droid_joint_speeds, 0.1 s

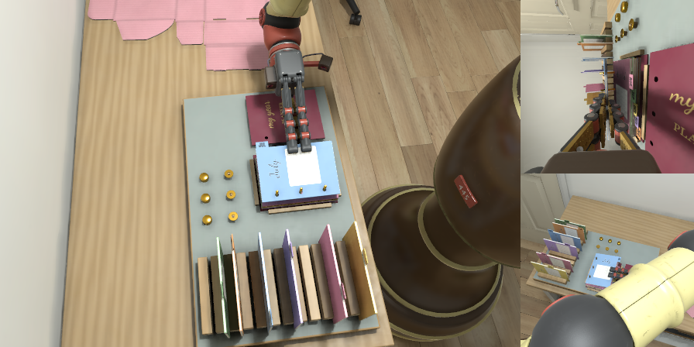R joints 49 61 28 72 50 91 -76, 471 -183 847, 18 96 -19, -3 -19 -98, 3. Torso joints 279. Base. Camera 670 167 1555, -14 -40 -91, -95 30 1

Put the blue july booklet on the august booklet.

[0.00, 0.06, -0.01, -0.05, -0.01, -0.06, 0.05, 0.90, 0.000, 0.000, 0.000, 0.00]
